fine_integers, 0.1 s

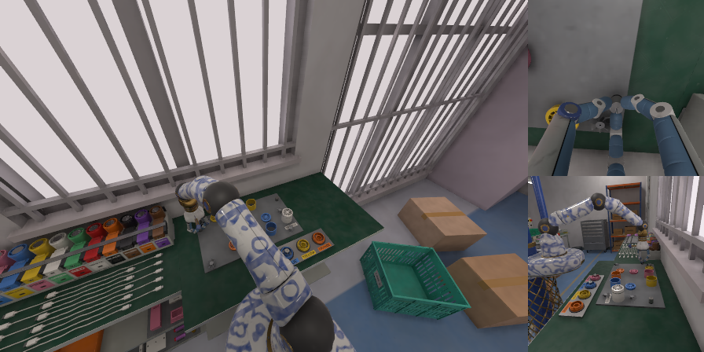R 625 194 790, 0 0 -100, 41 91 0, 15, tips 0 -15 146, 14 8 146, -13 8 146. Base. Camera 18 116 1549, 70 -32 -63, -42 -91 0
62546,19445,79022,6647,30673,16,1485,0,-1503,14622,1411,784,14598,-1300,768,14617,0,0,0

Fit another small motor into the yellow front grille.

61795,18267,80889,6650,30677,15,16,0,-679,14221,358,148,13970,-230,154,14058,14,4,4
